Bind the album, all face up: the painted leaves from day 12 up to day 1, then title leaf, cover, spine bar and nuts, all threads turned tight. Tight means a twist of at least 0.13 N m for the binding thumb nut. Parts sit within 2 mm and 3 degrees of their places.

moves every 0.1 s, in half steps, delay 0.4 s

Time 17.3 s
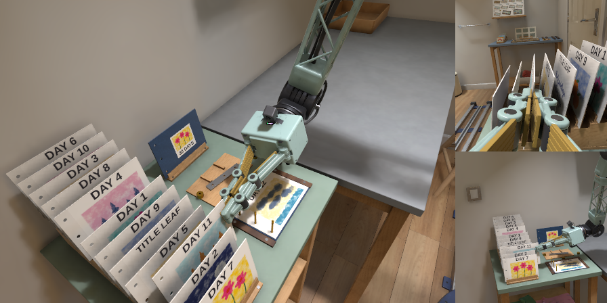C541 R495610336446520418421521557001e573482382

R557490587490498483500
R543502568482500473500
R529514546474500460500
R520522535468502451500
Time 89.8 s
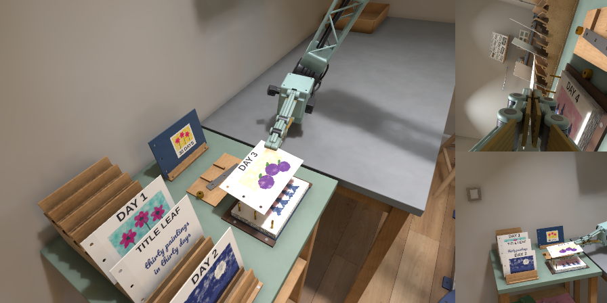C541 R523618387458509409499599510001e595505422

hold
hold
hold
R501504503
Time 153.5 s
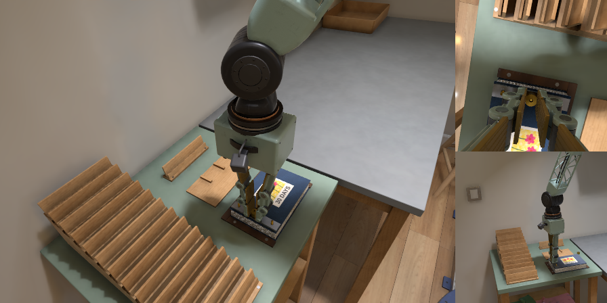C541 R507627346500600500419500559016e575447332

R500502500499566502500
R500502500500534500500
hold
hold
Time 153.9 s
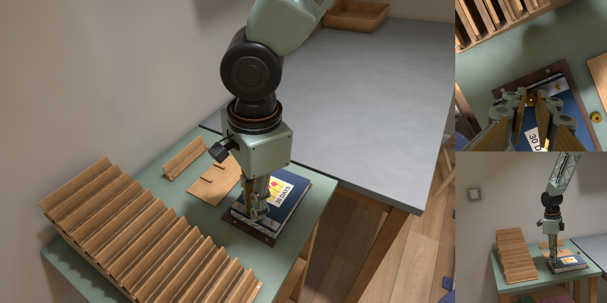C541 R507627346500600500467500595016e575447332

R500500500500464500510
R500500500500430500509
R500500500500418500500
R500500500500418500500
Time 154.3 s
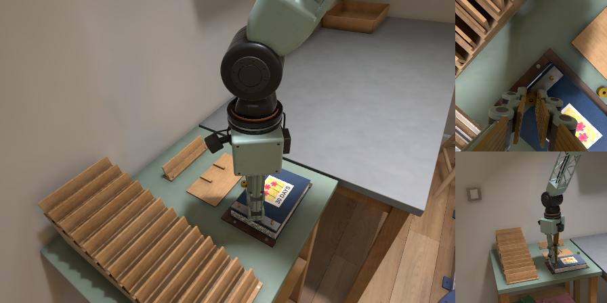C541 R507627346500600500498500600016e575447332

R500500500500420500500
R500500500500420500500
R500498500500418500500
R500498500500418500500
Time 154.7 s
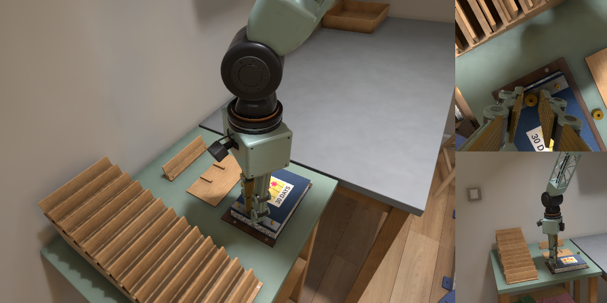C541 R507627346500600500458500591025e575447332

R500498500500420500500
R500500500500420500500
R500500500500420500500
R500500500500420500500
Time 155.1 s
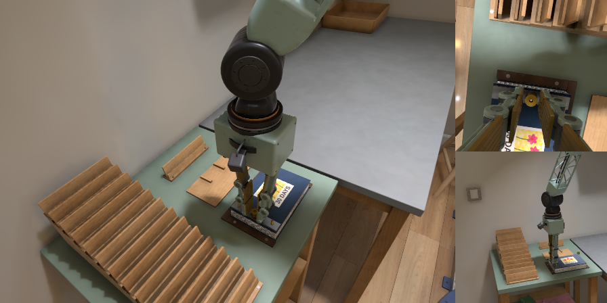C541 R507627346499600500413500549025e575447332

R500500500500418500500
R500500500502420501500
R500500500502420501500
R500500500500420500500
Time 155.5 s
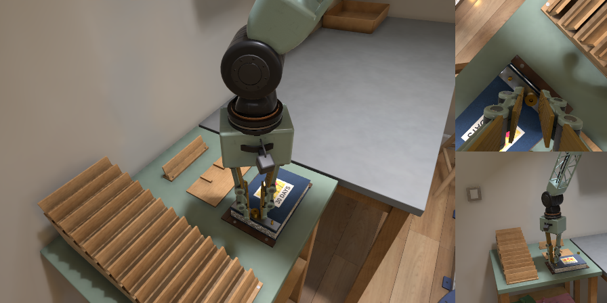C541 R507627346500600500400499490025e576447332

R500500500501420498500
R500500500501420498500
R500500500500420500500
R499500502500420500500
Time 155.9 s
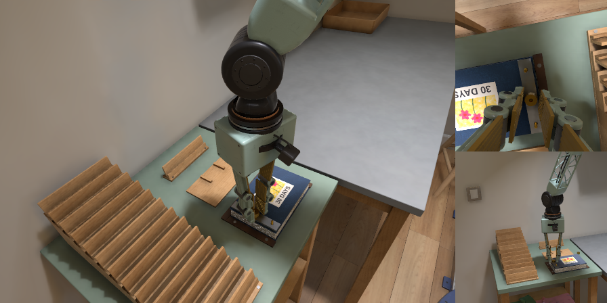C541 R507627346499600500425499434025e576447332

R500500500500420500500
R500500500500418500500
R500500500500418500500
R500500500500418500500
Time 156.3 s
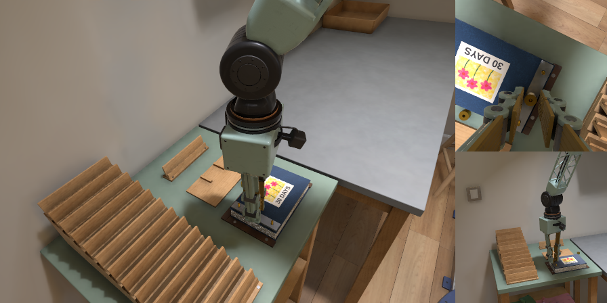C541 R507627346500600500476500403025e575447332

R500500500500420500500
R500500500500420500500
R500500500500420500500
R500500500500420500500
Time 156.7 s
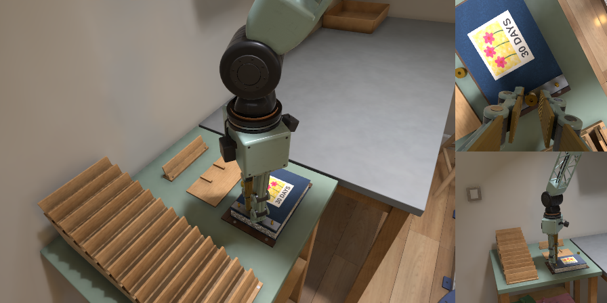C541 R507627346500600500538500407025e575447332

R500500500500420500500
R500500500499420502500
R500500500499420502500
R500500500502420501500
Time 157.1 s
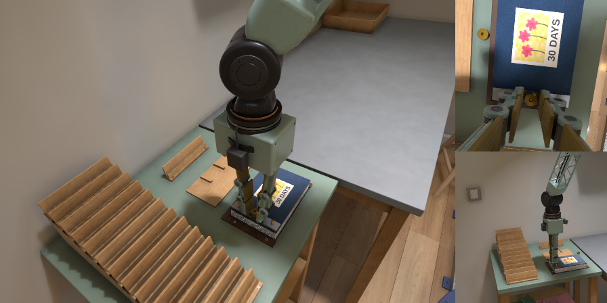C541 R507627346500600500584500446025e575447332

R500500500502418501500
R500500500500418500500
R502500501500420500500
R500500500500420500500
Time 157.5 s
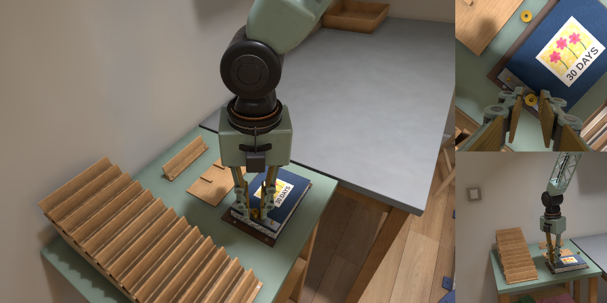C541 R507627346500600499600500504025e575447333

R500498500500420500500
R500500500500440500475
R500500500500500500500
R500500500500558500500
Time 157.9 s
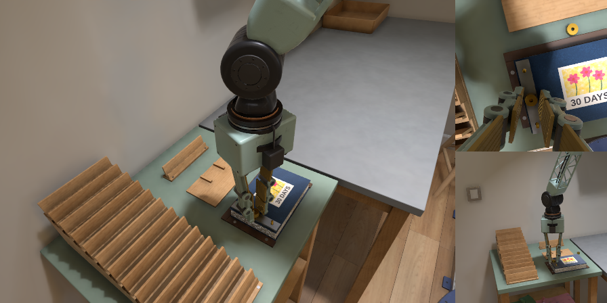C541 R507627346500600500579501562025e576447332

R500500500500580500500
R500500500500582500500
R500500500500582500500
R500500500500582500500
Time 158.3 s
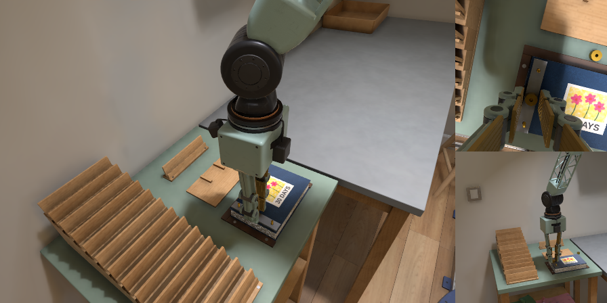C541 R507627346500600500552500585024e576447332

R500500500500582500500
R500500500500582500500
R500500500498580499500
R500500500498580499500
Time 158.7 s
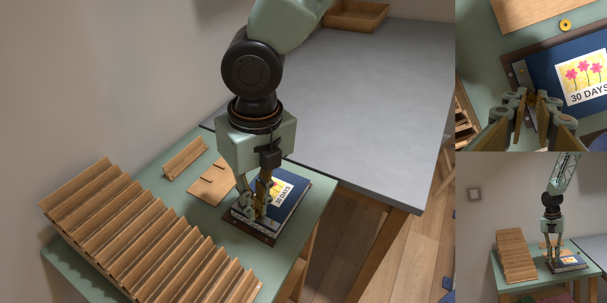C541 R507627346499600500592501539016e576447332

R500500500500580500500
R500500500500580500500
R500500500500580500500
R500500500500582500500
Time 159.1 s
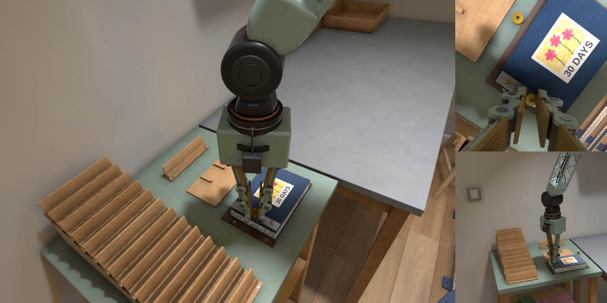C541 R507627346500600500598500478016e576447332

R500500500500582500500
R500500500500580500500
R500500500500580500500
R500500500499580502500
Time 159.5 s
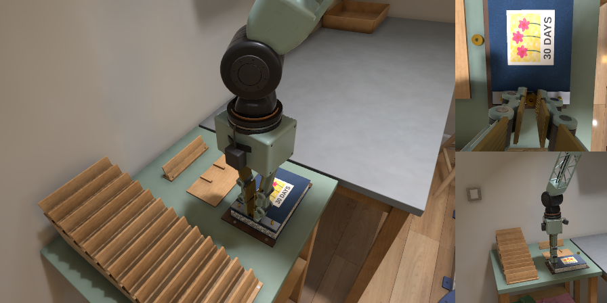C541 R507627346500600500561500421016e575447332

R500500500499580502500
R500500500500580500500
R500502500498582499500
R500502500498582499500
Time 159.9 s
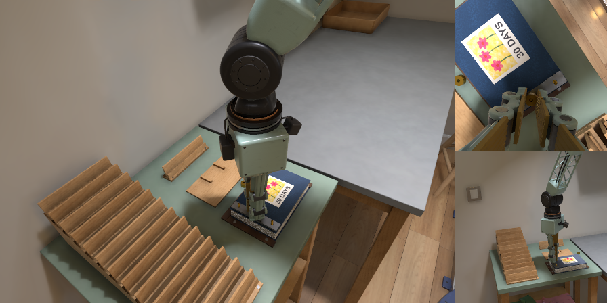C541 R507627346500600500512500401016e575447332

R500502500500580500500
R500502500500580500500
R500502500499582502500
R500502500499582502500
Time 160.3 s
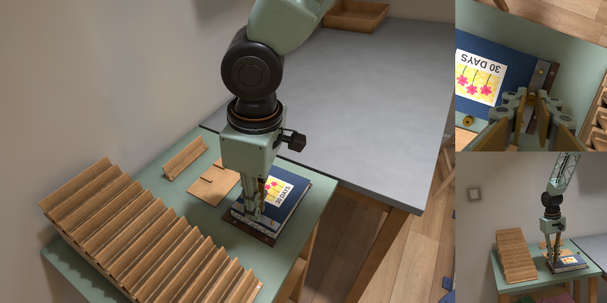C541 R507627346500600500452500412016e575447332

R500502500500580500500
R500502500498580499500
R500502500499580502500
R500502500500580500500
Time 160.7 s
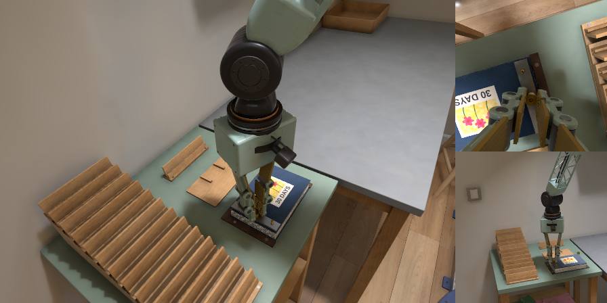C541 R507627346500600500410500456016e575447332

R500502500500580500500
R500502500500582500500
R500502500499580502500
R500502500499580502500
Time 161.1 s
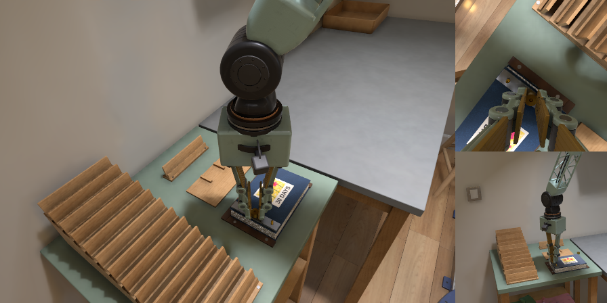C541 R507627346500600500401500516016e575447332

R500502500500582500500
R500502500498582499500
R500502500500580500500
R500502500500564500500
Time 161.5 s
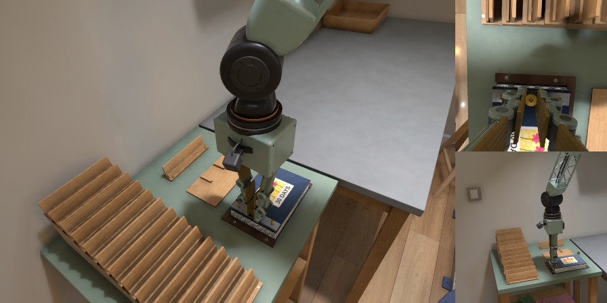C541 R507627346500600500428500570016e575447332

R500502500500532500500
hold
R500502500500500500500
hold
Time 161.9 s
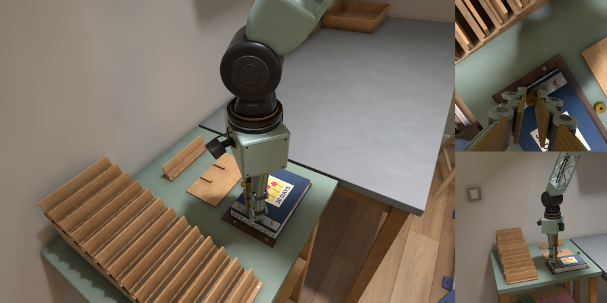C541 R507627346500600500482500598016e575447332

R500502500500484500510
R500502500500452500509
R500502500500426500500
R500500500500418500500
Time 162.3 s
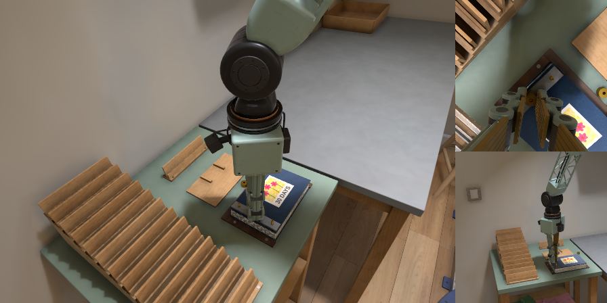C541 R507627346500600500497500600016e575447332

R500498500500418500500
R500498500500418500500
R500500500500418500500
R500500500500420500500
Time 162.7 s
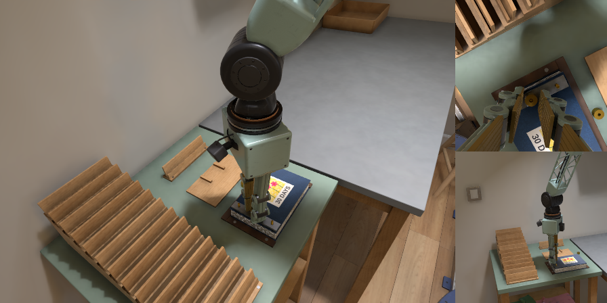C541 R507628346500600500459500591025e575448332

R500500500500420500500
R500500500500420500500
R500500500500420500500
R500500500500420500500
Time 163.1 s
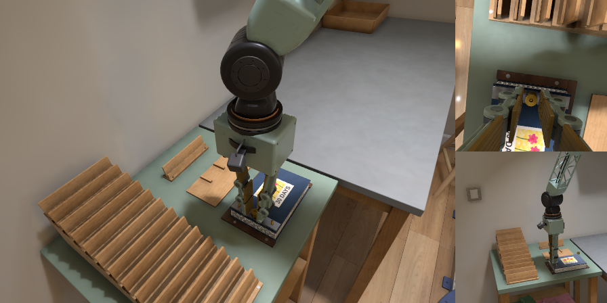C541 R507627346500600500414500550025e575447332

R500500500500418500500
R500500500500418500500
R500500500500420500500
R500500500500420500500
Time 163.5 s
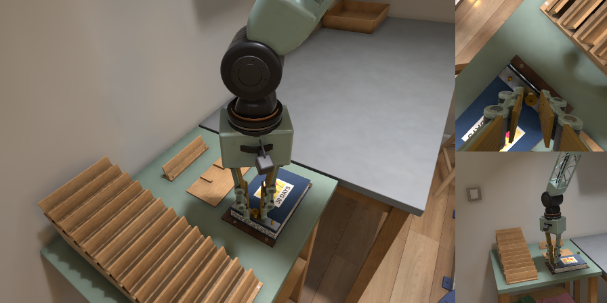C541 R507627346500600500400500492025e575447332

R500500500500420500500
R500500500502420501500
R500500500502420501500
R500500500500420500500
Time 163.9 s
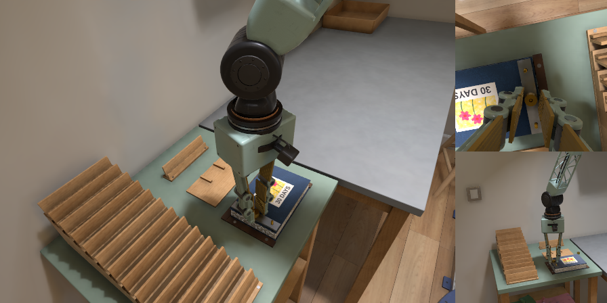C541 R507627346500600500424500435025e575447332

R500500500500418500500
R500500500500420500500
R500500500500420500500
R499500502500420500500
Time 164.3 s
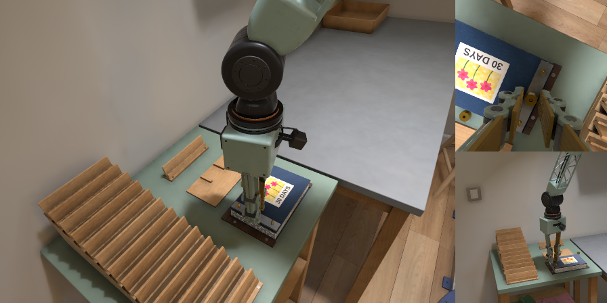C541 R507627346499600500475500403025e575447332

R500500500500420500500
R500500500502420501500
R500500500502418501500
R500500500500418500500
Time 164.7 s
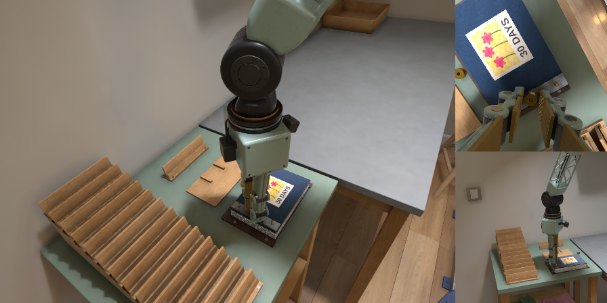C541 R507628346500600499536500407025e575447332

R500500500500420500500
R500500500500420500500
R500498500500420500500
R500500500500420500500
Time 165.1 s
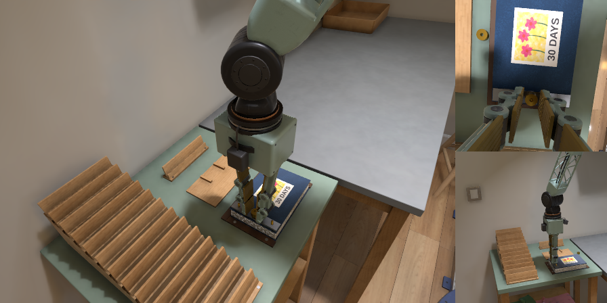C541 R507627346499600500583500445025e575447332

R500502500502420501500
R500500500502420501500
R500498500500420500500
R500500500500420500500
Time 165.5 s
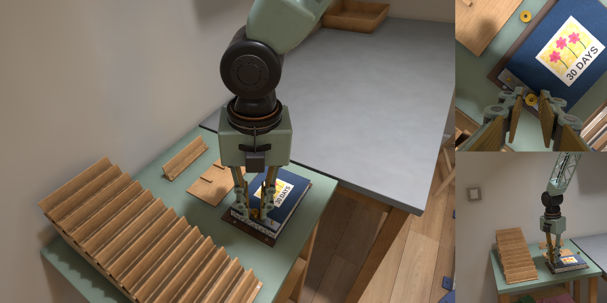C541 R507627346500600499600500503025e575447332

R500500500500418500500
R500500500500420500475
R502500501500462500500
R502500501500528500500
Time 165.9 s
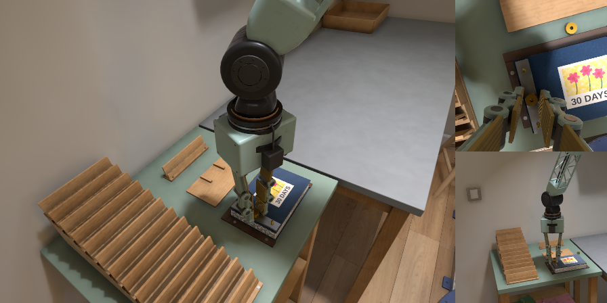C541 R507627346500600500580500560025e575447332

R500500500500570500500
R500500500500582500500
R500500500500582500500
R500500500500582500500
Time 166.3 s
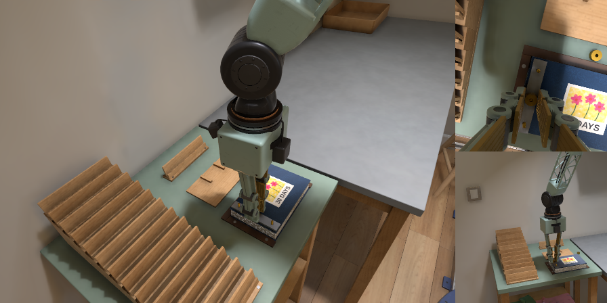C541 R507627346500600500552500586017e575447332

R500500500500582500500
R500500500500582500500
R500500500500580500500
R500500500498580499500
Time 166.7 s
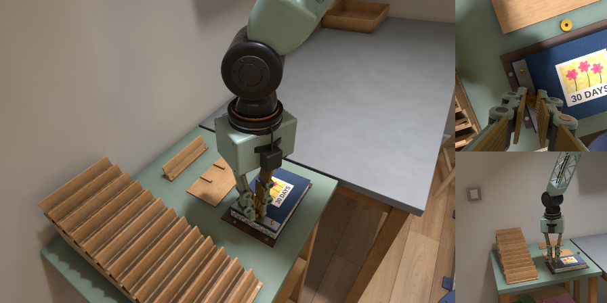C541 R507627346499600500591501541016e575447332

R500500500498580499500
R500500500500582500500
R500500500500580500500
R500500500500580500500
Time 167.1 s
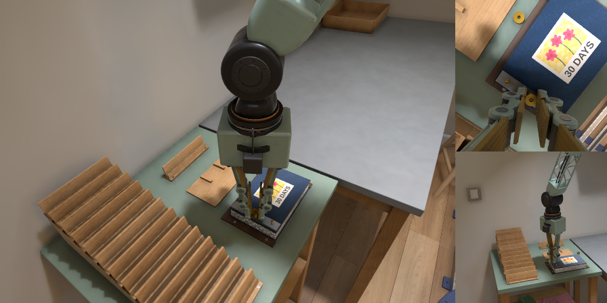C541 R507627346500600500598500480016e575447332

R500500500500580500500
R500500500500580500500
R500500500500582500500
R500500500500580500500
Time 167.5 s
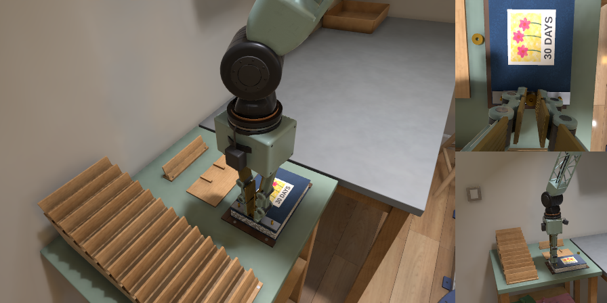C541 R507627346500600500562500422016e575447332

R500500500500580500500
R500500500499580502500
R500500500499580502500
R500500500500582500500
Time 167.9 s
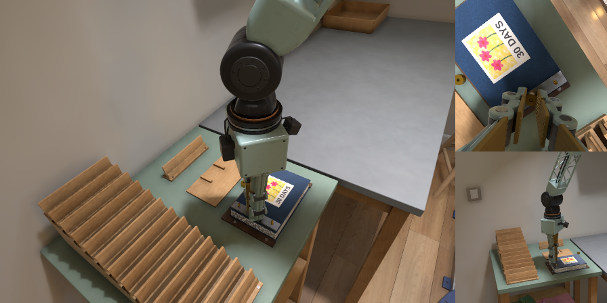C541 R507627346500600500513500401016e575447332

R500500500498582499500
R500500500498580499500
R500500500500580500500
R500500500500580500500
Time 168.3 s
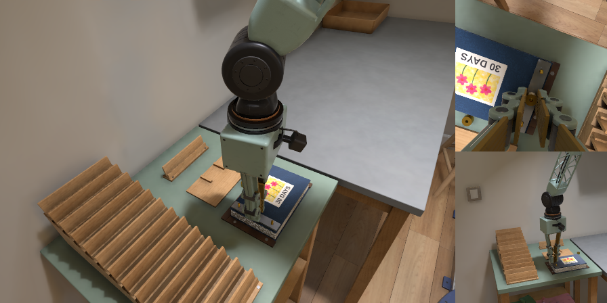C541 R507627346499600500454500411016e575447332

R500500500500580500500
R500502500499580502500
R500502500499580502500
R500502500500582500500
